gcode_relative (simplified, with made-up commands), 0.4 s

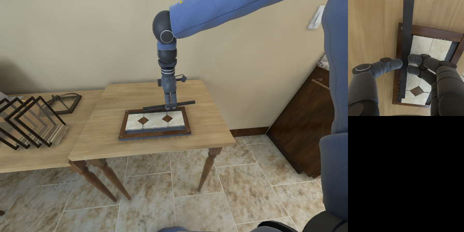R 681 -49 59, 1 -1 -100, -100 -8 -1, 10, tips 0 -20 159, 15 13 160, -15 13 161. Base. Head -6 43. Camera 138 -13 484, 73 -8 -68, -11 -99 0

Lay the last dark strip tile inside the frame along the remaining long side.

G91 G1 X-90.1 Y54.2 Z-1.6 A-0.6 B0.0 C-3.1 S0.0
